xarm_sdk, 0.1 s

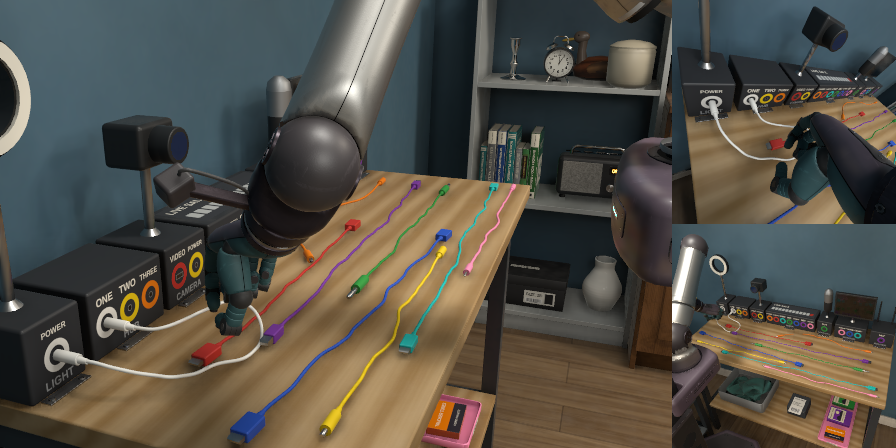R 523 216 874, 21 9 -97, 67 -74 8, 11, tips 17 28 106, 17 65 108, 7 43 73, -10 40 63, -22 39 57. Base. Camera 184 776 1196, 33 -89 -32, -94 -35 0
arm.set_servo_cartesian([522.9, 216.4, 873.6, 175.5, -12.1, 43.3])
arm.set_gripper_position(99)
arm.move_thumb(17.2, 28.3, 106.2)
arm.move_index(17.4, 65.4, 107.5)
arm.move_middle(6.7, 43.5, 73.5)
arm.move_ring(-9.8, 40.0, 63.4)
arm.move_little(-21.6, 39.0, 57.0)
base.move(0.0, 0.0, 0.0)

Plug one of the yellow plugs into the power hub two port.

arm.set_servo_cartesian([450.5, 221.5, 867.8, 177.9, -11.2, 65.3])
arm.set_gripper_position(101)
arm.move_thumb(17.2, 28.1, 106.3)
arm.move_index(17.2, 65.2, 107.5)
arm.move_middle(6.7, 43.6, 73.7)
arm.move_ring(-9.8, 39.6, 64.7)
arm.move_little(-21.6, 39.0, 59.0)
